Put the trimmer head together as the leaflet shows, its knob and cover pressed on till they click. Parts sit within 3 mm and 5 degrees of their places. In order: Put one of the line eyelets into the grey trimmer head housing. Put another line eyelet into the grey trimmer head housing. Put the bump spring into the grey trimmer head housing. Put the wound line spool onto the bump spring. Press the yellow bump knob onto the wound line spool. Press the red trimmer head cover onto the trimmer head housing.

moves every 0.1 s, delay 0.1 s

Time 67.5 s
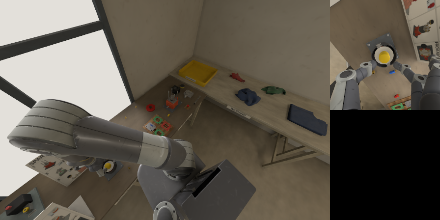C553 R392713288498600505463494593046t500464675i530617663m500533678r470618663e440557276

hold
Rt500499500m500501501
Rt500491503i500496503m500509503r500497503
Rt500473506i500486511m500521504r500486511
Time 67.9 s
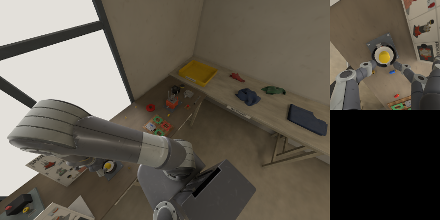C553 R392714288498600505463494593047t500464676i530624658m500534678r470624658e440557276

Rt500456503i500475516m500541502r500474517
Rt500454498i500472516m500543499r500474516
Rt500467495m500530497r500480510
Rm500518496
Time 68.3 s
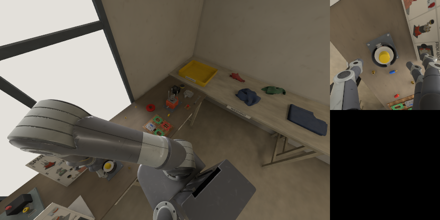C553 R392714288498600505463495593135t500420680i530597675m500578681r470598675e439557276

Rt500491497
hold
R501498501t500502499i500494501m500497500r500495501
R502491504t500511500i500487501m500489500r500487501
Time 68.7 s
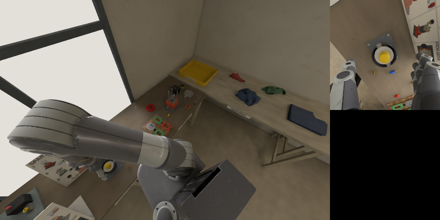C553 R392714288498600505463495593153t500408676i530591678m500589678r470591678e440557276

R504484510i500488500m500489500r500488500
R509482522t500509499i500490499m500490499r500490499
R514484534500501499500t500508499i500490499m500490499r500491499
R518488545t500507500i500491500m500491500r500491500
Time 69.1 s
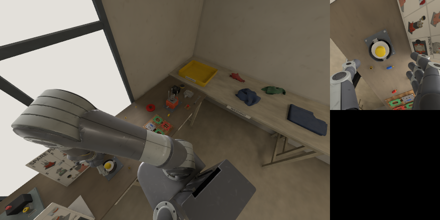C553 R395707295498600505463494593132t500420676i530575678m500575678r470575678e444553279

R521492553499501500500t500507500i500495500m500495500r500496500
R524497556499502500500i500499500m500499500r500501500
R524500558t500504501i500494500m500495500r500495500
R524502558500502499500t500499499i500498500m500499500r500497500
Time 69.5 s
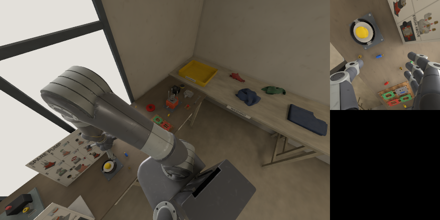C553 R405704317498600504465495593118t500428677i530569678m500569678r470570678e450549293

R524503558500503499500t500503499
R524505558t500513501i500494501m500494501r500495501
R524506558500502500500t500502500i500501500m500501500r500501500
R524506557499503500500m500501500r500501500
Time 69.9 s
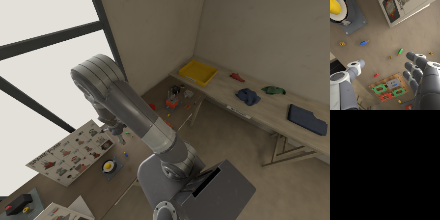C553 R416706343499600504468496595108t500434677i530564678m500565679r470565679e455551309

R524506557t500496499
R525507557500502500500
R525508557500503500500
R524508557
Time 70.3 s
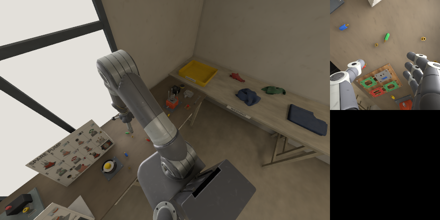C553 R426709368499600502471498596113t500431676i530567678m500567678r470567679e461555326

R524508557500502500500e518518534
R526509557500503500500e519519533
R527509556e518521531
R525508556500502500500
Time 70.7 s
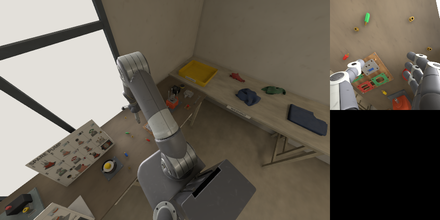C553 R438713393500600501475499597113t500430676i530567678m500567678r470567679e469563341

R525508557500502500500
R524509557501502500500
R524510556501502500500
R522513552
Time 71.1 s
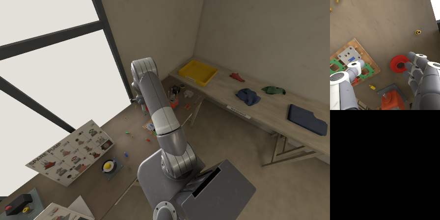C553 R449717418500600501477499597113t500430676i530567678m500567678r470567679e476575354

R520517547500501500500
R516521538501501500500
R511523527
R505520514
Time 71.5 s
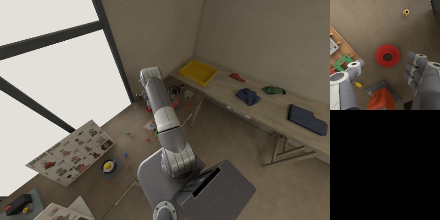C553 R457725437500600500479500598113t500430676i530567678m500567678r470567678e481591363

R502515505
R500509501
hold
hold
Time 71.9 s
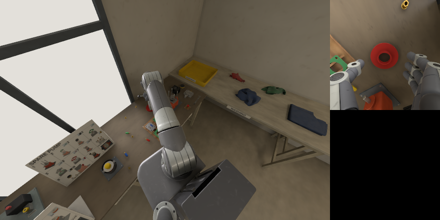C553 R458731440500600501479499598113t500430676i530567678m500567678r470567678e482599366

R500499500
R500501500
R501509500
R502519500
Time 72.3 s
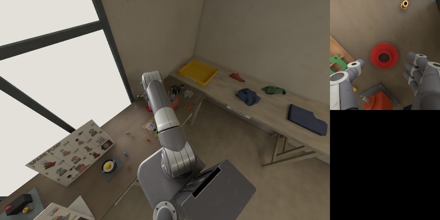C553 R458731440500600501479499598113t500430676i530567678m500567678r470567678e482599366

R502525500
R501525500
R500521499
R500515499
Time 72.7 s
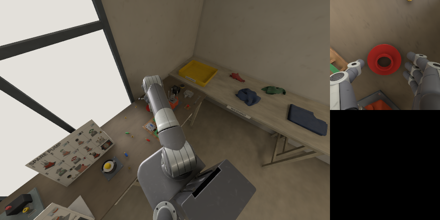C553 R459741440500600501479499598113t500430676i530567678m500567678r470567678e482607368

hold
R500502500
hold
hold
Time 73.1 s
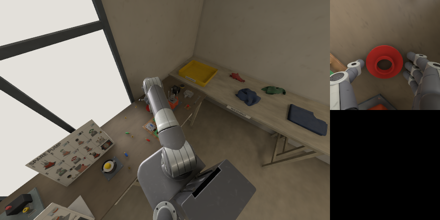C553 R459744440500600501479499598114t500430676i530567678m500567678r470567678e482610368

Rt500507500i500496500m500497500r500497500
R499501500i500495500m500496500r500496500
Ri500495500
R500502500500501500500i500495500m500496500r500496500
Ri500495500m500496500r500496500
Ri500495500m500495500r500496500
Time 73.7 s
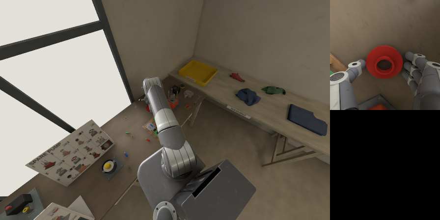C553 R458744440500600501479499598106t500434676i530562678m500564678r470564678e482610368

Rt500504500i500495500m500495500r500495500
Ri500495500m500495500
Rt500502500i500495500m500495500r500495500
Rt500499500i500494500m500501500r500495500
Rm500501500r500495500
Ri500495500r500495500
Ri500495500r500495500
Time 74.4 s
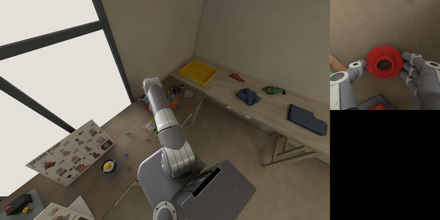C553 R458744440500600502480498598103t500435676i530552678m500561678r470555678e482610368

Ri500495500r500495500
Rt500501500i500495500r500495500
Ri500499500r500495500
Rr500495500
Rr500495500
Rt500506500i500499500m500499500r500499500
Rt500511500i500496500m500496500r500497500
Rt500516500i500494500m500494500r500495500
Rt500516500i500492500m500493500r500493500
Ri500490500m500492500r500491500
hold
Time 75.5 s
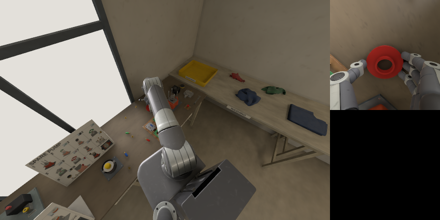C553 R458744440500600502480498598098t500438675i530551678m500560678r470551678e482610368

hold
R499492496499500500500
R496483490
R491476481
R487475469
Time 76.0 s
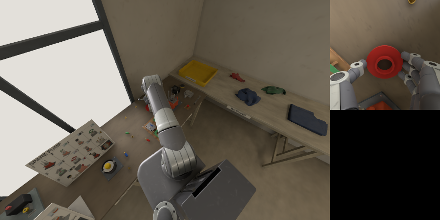C553 R457739437500600501480499598098t500438675i530550678m500559678r470550678e481605367

R481476458
R478479450499499500500
R476482445
R476484443
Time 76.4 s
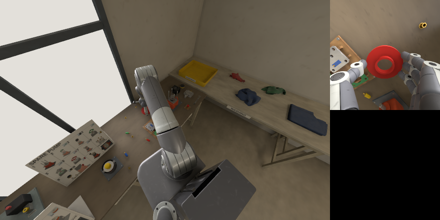C553 R449730418499600501479499598098t500438675i530550678m500559678r470550678e476587360

R476486443
R475487443
R475488443
R476488443
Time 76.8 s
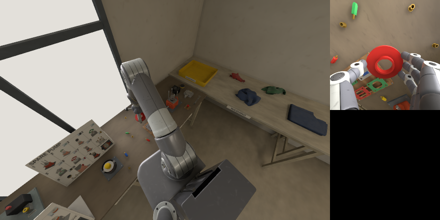C553 R438723392499600501479499598098t500438675i530550678m500559678r470550678e468573348

R476487443
R476486443
R476486444
R476486444
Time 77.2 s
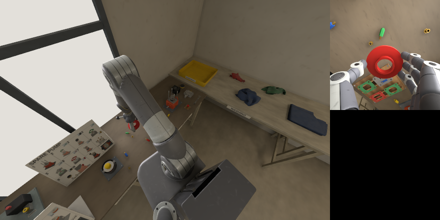C553 R427718367500600501479499598098t500438675i530550678m500559678r470550678e459563333

R476485443
R476485443
R476486443
R476488443
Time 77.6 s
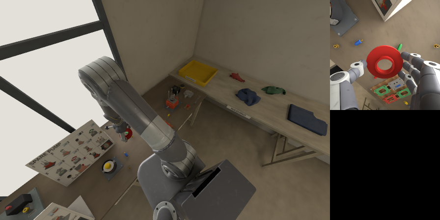C553 R416711343499600501479499598098t500438675i530550678m500559678r470550678e453555316

R476490443
R476492443
R475494442e491497466
R475497443
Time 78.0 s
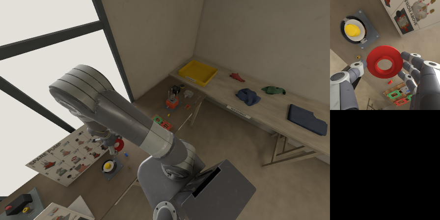C553 R405707317500600501479499598098t500438675i530550678m500559678r470550678e449551298

R477503446
R479508450
R482513459
R487517470
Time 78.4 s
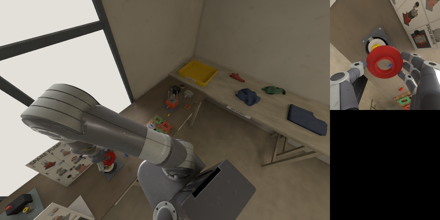C553 R395709294500600501479499598098t500438675i530550678m500559678r470550678e444553284

R493518484
R497515493
R499508498
hold
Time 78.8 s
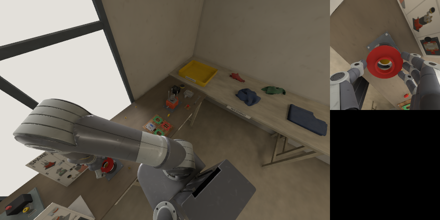C553 R392716288500600501479499598098t500438675i530550678m500559678r470550678e438559279

hold
hold
hold
R501501501
R501503501
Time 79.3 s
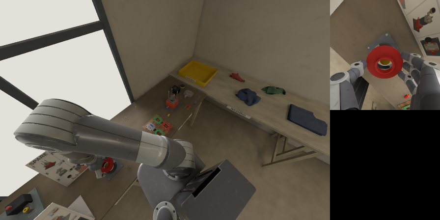C553 R392716288500600500479499598098t500438675i530550678m500559678r470550678e438560279

R500505501
R500505501
R500505501
R500505500
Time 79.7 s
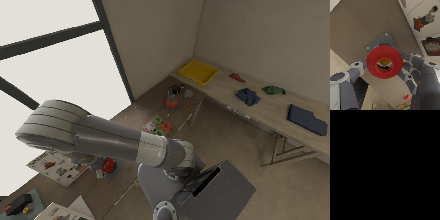C553 R392718288500600500479500598098t500438675i530550678m500559678r470550678e437561279

R500505500
R500505500
R501504500
R501504500
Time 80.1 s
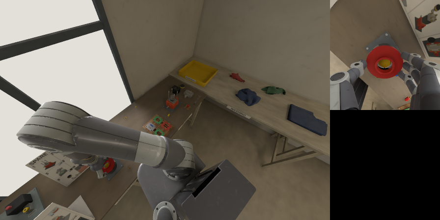C553 R392721288500600500479500598098t500438675i530550678m500559678r470550678e435563280

R500505500
R500505500
R500505500
R500505500
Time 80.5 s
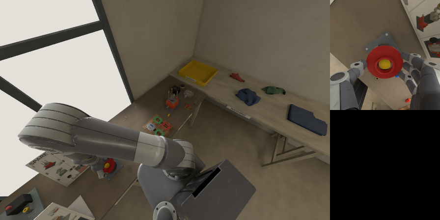C553 R392723288500600500479500598098t500438675i530550678m500559678r470550678e434564280

R500504500
R500504500
R500505500
R500505501
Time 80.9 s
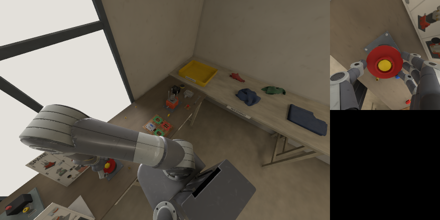C553 R392725288500600500479500598098t500438675i530550678m500559678r470550678e433566280

R500503501
R501501500
hold
R500500500
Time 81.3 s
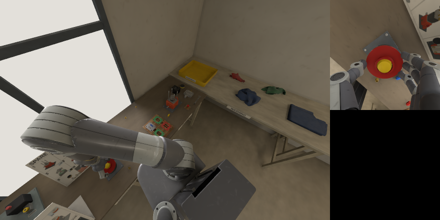C553 R392726288500600500479500598098t500438675i530550678m500559678r470550678e432567280

hold
R500501500t500525499i500487498m500488500r500487498
R501504500t500537496i500480497m500481500r500481497
R500505500t500540495i500478497m500479500r500479497
R500507500t500540494i500479497r500480497
